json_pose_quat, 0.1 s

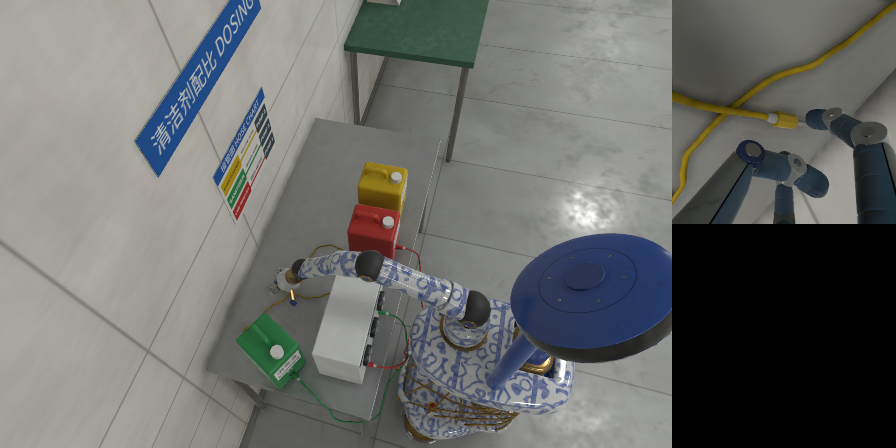R 761 -34 836, 49 1 -87, 87 1 49, 45, tips 0 28 102, 28 16 147, -28 16 146. Base. Camera 198 619 2559, 21 -49 -85, -96 -29 -8
{"arm": {"position": [0.761, -0.034, 0.836], "rotation": [0.179, 0.679, 0.688, 0.181], "gripper": 0.045, "thumb": [0.000, 0.028, 0.102], "index": [0.028, 0.016, 0.147], "middle": [-0.028, 0.016, 0.146]}, "base": [0.000, 0.000, 0.000]}

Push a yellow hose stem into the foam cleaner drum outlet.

{"arm": {"position": [0.766, -0.033, 0.817], "rotation": [0.180, 0.678, 0.688, 0.186], "gripper": 0.046, "index": [0.028, 0.016, 0.146], "middle": [-0.027, 0.016, 0.146]}}
